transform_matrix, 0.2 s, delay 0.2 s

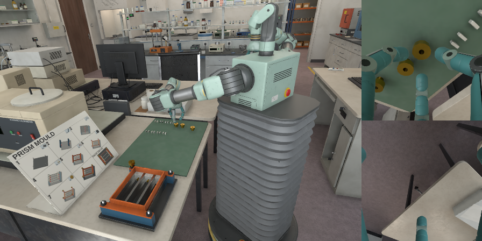R 284 -301 372, 0 0 -100, 72 70 0, 142, tips 0 -82 147, 71 41 147, -71 41 147. L 530 157 65, 0 0 -100, 99 17 0, 40, tips 0 28 146, 24 -14 147, -25 -14 146. Base. Camera -517 907 692, 72 -54 -44, -62 -78 -6
right matrix: -0.698 0.716 -0.001 0.284 0.716 0.698 0.001 -0.301 0.002 0.000 -1.000 0.372; gripper: 0.142; thumb: 0.000 -0.082 0.147; index: 0.071 0.041 0.147; middle: -0.071 0.041 0.147
left matrix: -0.167 0.986 -0.002 0.530 0.986 0.167 -0.001 0.157 0.000 -0.003 -1.000 0.065; gripper: 0.040; thumb: 0.000 0.028 0.146; index: 0.024 -0.014 0.147; middle: -0.025 -0.014 0.146
base: 0.000 0.000 0.000

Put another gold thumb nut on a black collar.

right matrix: -0.698 0.716 -0.002 0.285 0.716 0.698 0.001 -0.301 0.002 0.000 -1.000 0.372
left matrix: -0.173 0.985 0.002 0.530 0.985 0.173 -0.009 0.158 -0.009 0.000 -1.000 0.056; gripper: 0.041; middle: -0.025 -0.013 0.146
